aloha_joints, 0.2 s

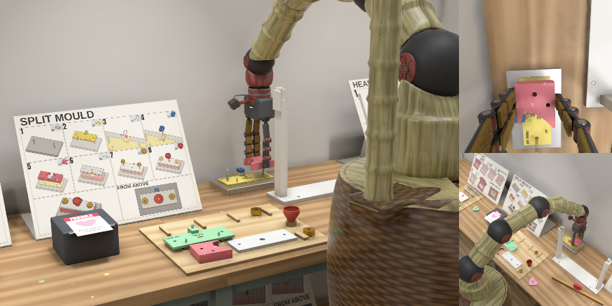R joints 13 53 21 56 0 50 83, 768 -164 76, 0 0 -100, -99 10 0, 59. Torso joints 262. Camera -741 958 604, 80 -54 -26, -56 -83 -1
[0.220, 0.920, 0.370, 0.974, 0.001, 0.873, 1.456, 0.45, 0.262]

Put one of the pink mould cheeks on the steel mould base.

[0.219, 0.928, 0.368, 0.967, 0.001, 0.875, 1.456, 0.37, 0.262]
